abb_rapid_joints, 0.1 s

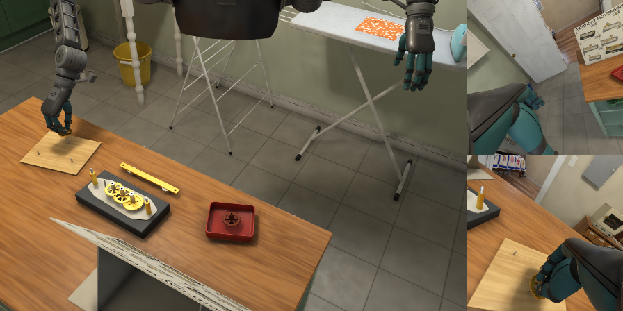R joints 87 119 -123 132 -155 44 -107, 303 -508 74, 0 1 -100, 87 -49 0, 4, tips 15 36 124, 23 54 126, 6 55 125, -10 41 60. L joints 55 121 -44 128 103 -55 17, 381 467 377, 0 0 -100, -100 0 0, 96, tips 15 12 123, 21 -106 124, 4 -106 125, -13 -107 122. Torso joints 496. Base. Camera 1291 45 906, -73 0 -68, -3 100 3
T_ROB_R: MoveAbsJ [87.0,119.1,-123.4,132.4,-155.2,43.9,-106.7], vmax, fine, tool0;
T_ROB_R: g_MoveTo 3.6;
T_ROB_R: Set_thumb [15.1,35.9,124.3];
T_ROB_R: Set_index [23.5,54.0,125.7];
T_ROB_R: Set_middle [5.9,55.0,125.2];
T_ROB_R: Set_ring [-9.8,41.1,60.0];
T_ROB_L: MoveAbsJ [55.4,121.3,-44.0,127.5,103.0,-55.4,16.5], vmax, fine, tool0;
T_ROB_L: g_MoveTo 96.0;
T_ROB_L: Set_thumb [15.0,12.0,123.1];
T_ROB_L: Set_index [21.1,-105.6,124.2];
T_ROB_L: Set_middle [4.0,-106.2,125.3];
T_ROB_L: Set_ring [-12.6,-106.9,121.5];
Set_torso [495.9];
Set_base [0.0,0.0,0.0];

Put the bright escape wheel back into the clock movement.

T_ROB_R: MoveAbsJ [86.3,119.7,-121.8,133.1,-153.8,44.1,-107.7], vmax, fine, tool0;
T_ROB_R: g_MoveTo 0.0;
T_ROB_R: Set_thumb [15.1,43.4,122.3];
T_ROB_R: Set_index [22.7,50.7,124.6];
T_ROB_R: Set_middle [5.8,51.6,124.5];
T_ROB_R: Set_ring [-9.8,42.0,58.1];
Set_base [-0.1,-0.2,0.0];
